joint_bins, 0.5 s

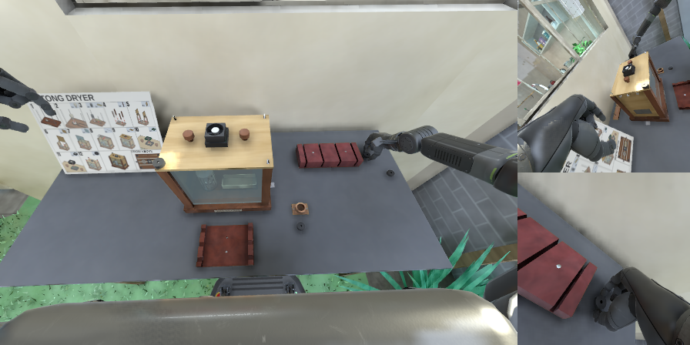R joints 75 62 -102 69 80 -25 17, 556 -471 17, 0 -1 -100, 100 0 0, 15, tips 15 26 124, 16 67 126, 6 44 75, -10 40 66, -21 39 60. L joints 93 91 -67 95 128 -80 -47, 387 424 374, 12 -17 -98, -56 81 -20, 24, tips 16 -20 124, 15 -74 126, 7 -43 74, -10 -40 66, -21 -39 60. Torso joints 279. Base. Head -2 54. Camera 89 -2 616, 55 -2 -84, -3 -100 0

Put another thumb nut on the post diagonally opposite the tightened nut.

128 128 128 128 128 128 128 0 129 132 127 129 122 126 127 128 126 128 128 125 128 128 127 128 128 128 128 128 128 128 65 128 128 128 128 128 128 128 128 128 128 128 128 128 128 128 128 128 128 128 128 128
